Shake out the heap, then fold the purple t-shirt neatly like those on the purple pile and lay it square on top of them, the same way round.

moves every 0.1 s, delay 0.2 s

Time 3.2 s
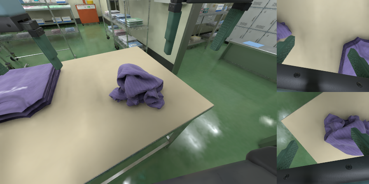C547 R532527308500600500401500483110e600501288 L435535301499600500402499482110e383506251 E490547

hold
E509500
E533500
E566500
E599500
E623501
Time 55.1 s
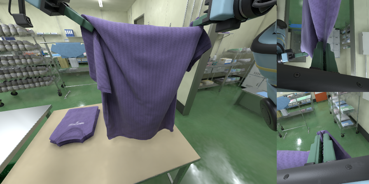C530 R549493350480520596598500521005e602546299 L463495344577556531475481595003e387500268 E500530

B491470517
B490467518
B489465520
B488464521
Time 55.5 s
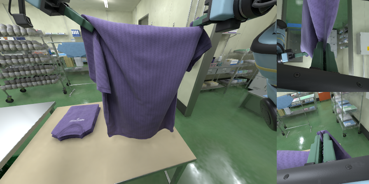C530 R549493350480520596598500520005e602546298 L463496344577556531475481595003e386500268 E500530

B488463521
B489462521
B489462521
B489462521
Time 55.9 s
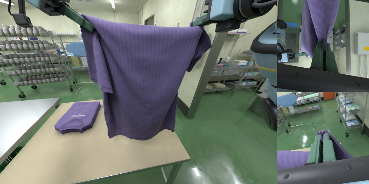C530 R549493350480520596598500520005e602546299 L463495344577556531475481595003e386500269 E500530

B489464521
B489466520
B490468518
B491470517
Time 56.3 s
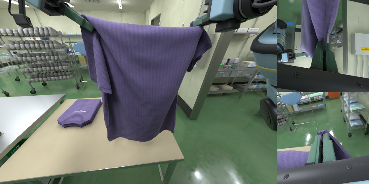C530 R549493350480520596598500520005e601546299 L463495344577556531475481595003e386500269 E500530

B491472516
B492476514
B494480511
B495484509
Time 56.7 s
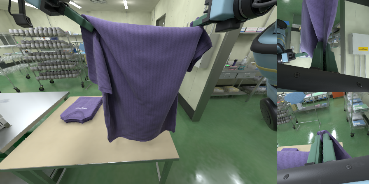C530 R549493350480520596598500520005e602546299 L463495344577556531475481595003e386500268 E500530

B496488507
B498493504
B499497502
hold
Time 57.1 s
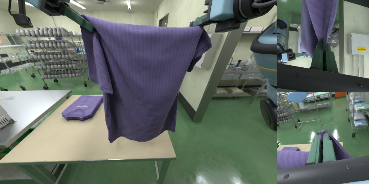C530 R549493350480520596598500520005e602546299 L463495344577556531475481595003e387500268 E500530

hold
hold
hold
hold
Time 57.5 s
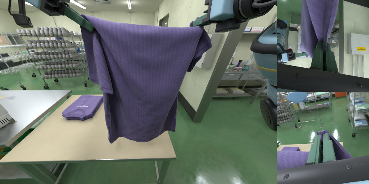C530 R549493350480520596598500520005e603546299 L463495344577556531475481595003e388500267 E500530

hold
hold
hold
hold
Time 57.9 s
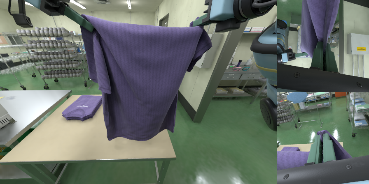C530 R549493350480520596598500520005e603546299 L463495344577556531475481595003e388500267 E500530

hold
hold
hold
hold
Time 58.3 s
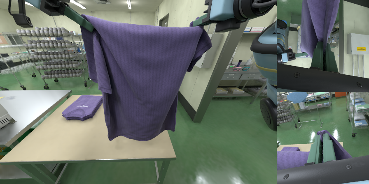C530 R549493350480520596598500520005e603546299 L463495344577556531475481595003e388500267 E500530

hold
hold
hold
hold
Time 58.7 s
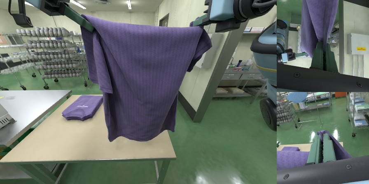C530 R549493350480520596598500520005e603546299 L463495344577556531475481595003e388500267 E500530

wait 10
R496500487e503495498 L498500487
R492500474e510487493 L495501474e482508487
R490500467e515480488 L494500468e479513488
R490501469e515479486 L494501469e481513490
R492503474e513481487 L496502474e485510489
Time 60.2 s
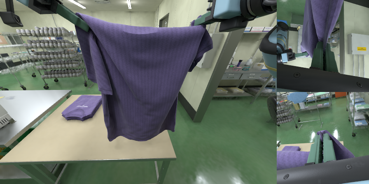C530 R547492343480519596598500520005e605543297 L462495337577556531475481595003e384501264 E500530

R494503477e510483488 L497502477e487509490
R495504480e509485489 L497504479e488510493
R494502480e508484489 L497502480e490508493
R495504484e506488491 L498504484e492507495
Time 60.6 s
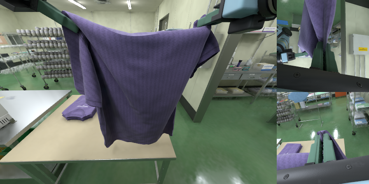C530 R544494332480520596598500520005e610535292 L461496326577556531475482595003e376507260 E500530

R496504487499500500500e504491493 L499503487e494506496
R497507489497500499500e502491494 L501506490500498501500e495505495
R498512491494500499500e502491495 L500511492499496501500e493506497
R499517492493501499500e504493494 L500516493499495501500
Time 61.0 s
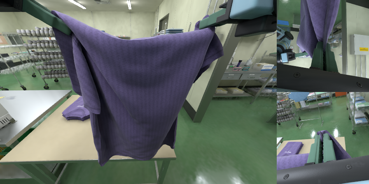C530 R542495325480520596598500520005e613530288 L460498320577556531475481595003e373510257 E500530

R499520491493501499500e507492490 L500519493499495501500
R498526493493501498500e510492487 L501524494498495502500
R499528494493501498500e511494487 L501527495498495502500
R500531496492501499500e509500492 L501530497499495501500
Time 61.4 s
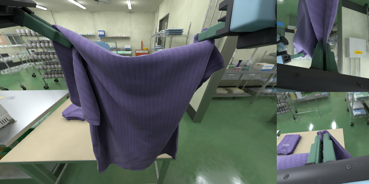C530 R541503321482530594598500519005e615526285 L460505316573558535469483593003e370513254 E500530

R500530497493500499500 L501529498499496501500
R500519499496500499500 L500518500
R501506500498500500500 L500505500499499500500
hold
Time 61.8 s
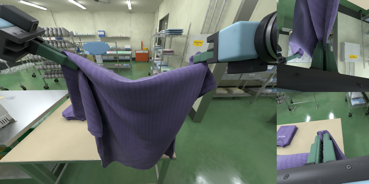C530 R541516320484540590598500518005e619526281 L461518315570560539463484592003e366517252 E500530

R500500499
L500500500
hold
R499499499
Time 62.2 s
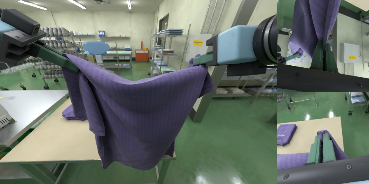C530 R541517320484541590598500518005e619526282 L461518315570560539463485591003e366517252 E500530

L499499499
hold
R500500499
hold
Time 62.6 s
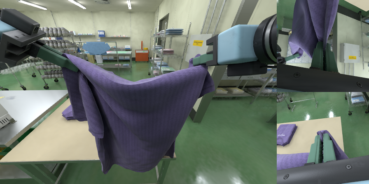C530 R541516320484541590598500518005e619526282 L461518315570560539463485591003e366517252 E500530

hold
hold
hold
hold
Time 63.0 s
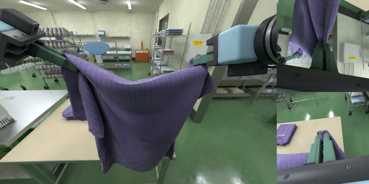C530 R541516319484541590598500518005e619526282 L461518315570560539463485591003e366517251 E500530

hold
hold
hold
hold
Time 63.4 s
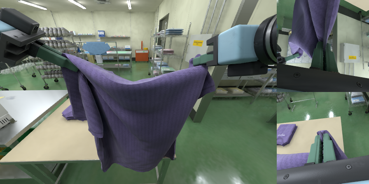C530 R541516319484541590598500518005e619526282 L461518315570560539463485591003e366517252 E500530

hold
hold
hold
hold
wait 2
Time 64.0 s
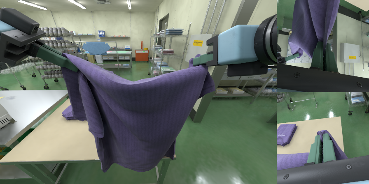C530 R541516319484541590598500518005e619526282 L461518315570560539463485591003e366517251 E500530

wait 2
R500510503 L500511502
R501521505 L500521504
R502524507 L500524507
R502522508 L499521507
R502521508496501500500 L499520507501499503500
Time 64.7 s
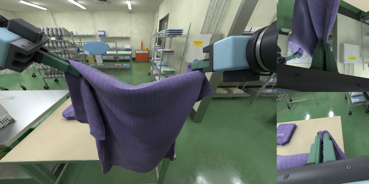C530 R541521321484541590598500518005e620529282 L461523316570560539463485592003e365519252 E500530

R502520507492503500500 L499519508502499506500
R501519507489503500500 L498518509501499507500
R500518508489503500500 L498517510501499507500
R500516509489503500500 L498514511501499507500
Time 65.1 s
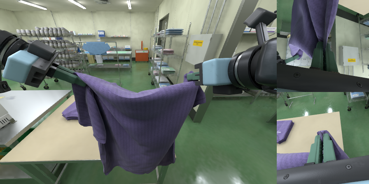C530 R542530324486546588599501516005e621534283 L460531319567563540463482591003e365521253 E500530

R500514508490503500500 L499512510501500507500
R500508505 L499507506
L499503502
R500500499
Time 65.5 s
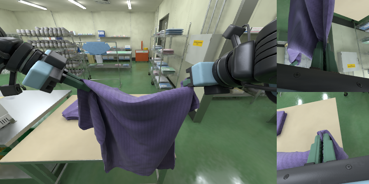C530 R542537327489559580599503511005e618535286 L460538323560569541465477591003e367519256 E500530

hold
hold
hold
L501499500
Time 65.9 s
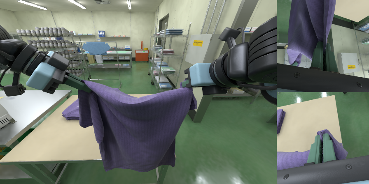C530 R542538328490560579599503511005e618536286 L459539324559569541465476591003e367520257 E500530

R500499500
hold
hold
hold
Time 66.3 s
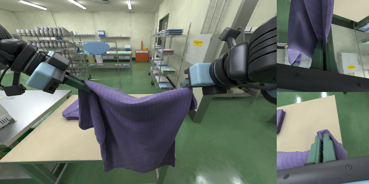C530 R542538328490560579599503511005e618536286 L460539324559569541465476591003e367519257 E500530

R500504502499500500500 L500503501500499501500
R500512503498500500500e501508505 L500511503499499501500e500506504
R501521504498500500500e501517512 L500521504498500500500e498518509
R501527503e500526518 L499528503e495530512
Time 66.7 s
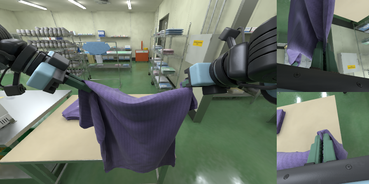C530 R542539328490561579599503511005e618536286 L460539324558570541465476590003e367519257 E500530

R500525501500500500500e499527517 L499526501e494533510
R499521498e498523513 L500521498e495528507
R500517498e499519510 L500517498e497522505
R500515499e498517509 L500514499e498520504
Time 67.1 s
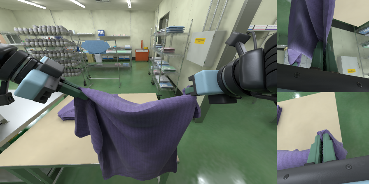C530 R542541320490563577599503511005e618537282 L460542316558571540464478591003e365521251 E500530

R500515499e498517509 L500515499e499521505
R500514499501500500500e498517508 L500515499e499522504
R500518499e498521508 L500518499501500500500e498525504
R500518498e498521508 L500518498e498525504
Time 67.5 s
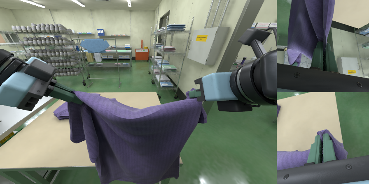C530 R542539313490562577599503511005e617536280 L460540309559571540465478591003e364521247 E500530

R500515498501500500500e498518506 L500515498501500500500e499522502
R500511498e497516506 L500511498501500500500e500520502
R500506498501500500500e497511504 L500506498501500500500e500515502
R500500499 L500500499
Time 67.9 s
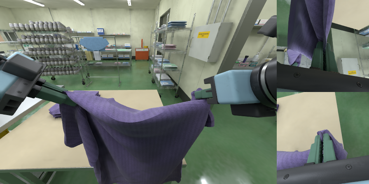C530 R542536307490561578599503511005e617533278 L460537303559570541465477591003e364521244 E500530

hold
hold
hold
hold
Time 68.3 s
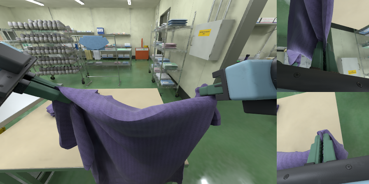C530 R542532305490560579599503511005e616531278 L460533301559570541465476590003e364520242 E500530

R500511504499500501500e507503495 L499511505501500501500
R500522509498500501500e510505492 L498522510501500502500e498511507
R500526512498501500500e511506492 L499526512500499502500e498512509
R500526512498500500500e509505493 L499525512500499502500e499510508
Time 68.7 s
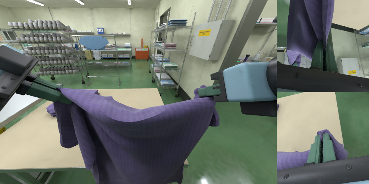C530 R542534306490561579599503511005e617531277 L460535302558570542465475590003e364520243 E500530

R500526510498500500500e507509496 L499525511501500502500
R500526510e505513499 L499525511501500502500
R500526511498500501500 L498526512500500502500
R500524510 L498524511500500502500
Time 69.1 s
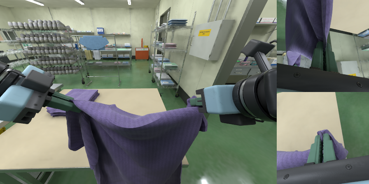C530 R542546311490563577599503510005e620534274 L459546307556572542465474590003e363525246 E500530

R500515506499501500500 L499515506
R500504502 L500505501
R500500500500500500500
hold
